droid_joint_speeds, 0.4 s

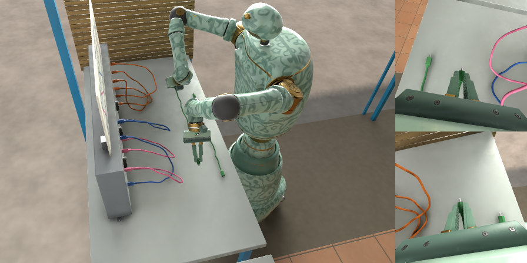R joints 115 25 -128 118 -135 118 -46, 412 -251 69, 6 -64 -77, -100 -9 0, 12. L joints 121 22 -135 118 -127 106 -42, 420 254 69, 8 63 -77, 99 -12 0, 12. Torso joints 297. Base. Camera 690 1123 1157, -20 -67 -71, -97 26 3

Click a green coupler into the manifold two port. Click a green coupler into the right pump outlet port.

[0.44, -0.01, 0.08, 0.25, -0.02, -0.05, -0.55, 1.00, 0.45, -0.03, 0.08, 0.22, 0.03, -0.09, -0.53, 1.00, -0.001, 0.000, 0.000, 0.000]
